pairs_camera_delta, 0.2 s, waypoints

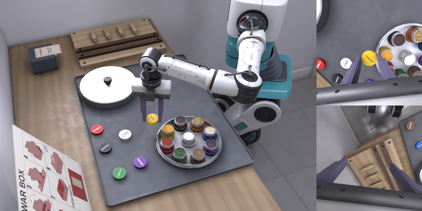R -22 -545 1616, 1 72 69, -25 67 -70, 128. L -21 44 1251, 1 72 69, 99 9 -10, 46. Base. Camera 983, -1 -72 -69

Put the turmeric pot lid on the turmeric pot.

R: position x=+0 y=+0 z=+0 rotation rx=+0.1 ry=+0.0 rz=+0.0 | L: position x=+41 y=+14 z=-8 rotation rx=+0.3 ry=+0.2 rz=-0.3 grip=-10 | base forward=+0 left=+0 turn_left=+0.0
